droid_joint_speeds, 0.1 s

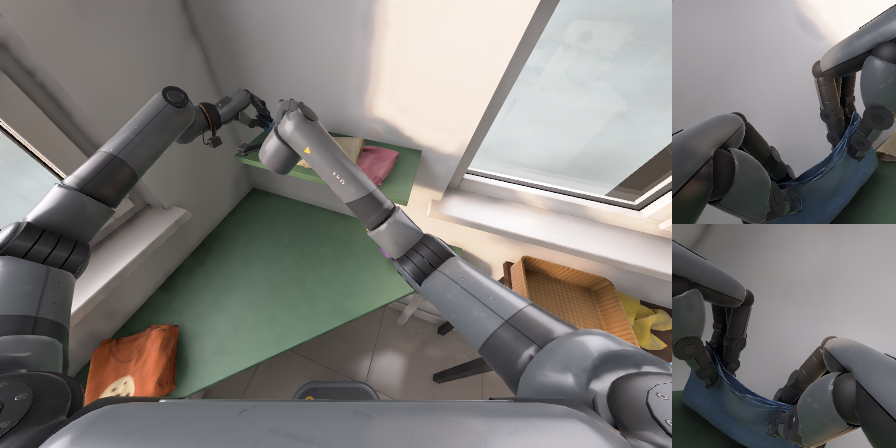R joints 56 -1 -28 78 149 62 -123, 736 126 1215, 73 4 -68, 68 -8 73, 0, tips 17 37 125, 24 51 125, 6 51 126, -13 48 121. L joints 51 56 -32 77 120 -31 -48, 770 201 1216, 51 -52 -69, -51 46 -73, 0, tips 17 -35 125, 24 -51 125, 6 -51 126, -13 -48 121. Torso joints 772. Base. Head 0 50. Camera 127 0 1522, 64 0 -77, 0 -100 0

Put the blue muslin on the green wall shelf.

[-0.13, -0.03, -0.12, 0.13, -0.11, 0.08, 0.07, 1.00, 0.000, 0.000, 0.000, 0.000, 0.000, 0.000, 0.000, 0.000, 0.000, 0.000, 0.000, 0.000, -0.25, 0.11, 0.10, 0.23, 0.05, 0.06, -0.05, 1.00, 0.000, 0.000, 0.000, 0.000, 0.000, 0.000, 0.000, 0.000, 0.000, 0.000, 0.000, 0.000, 0.000, 0.000, 0.000, 0.00, 0.00, 0.00]
